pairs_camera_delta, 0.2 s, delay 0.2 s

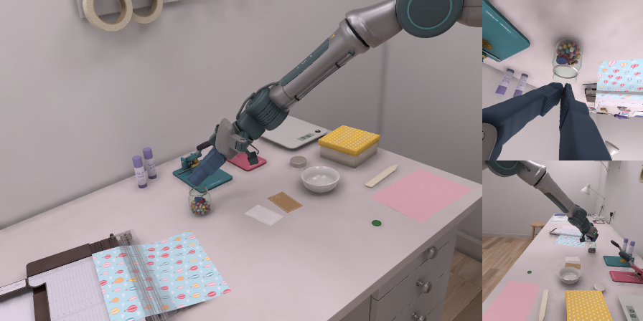R -111 44 1068, -68 64 34, -7 41 -91, 2. Camera 630, -8 -88 -47

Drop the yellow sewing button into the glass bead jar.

position x=+0 y=+0 z=+0 rotation rx=+0.0 ry=+0.1 rz=-0.1 grip=+23
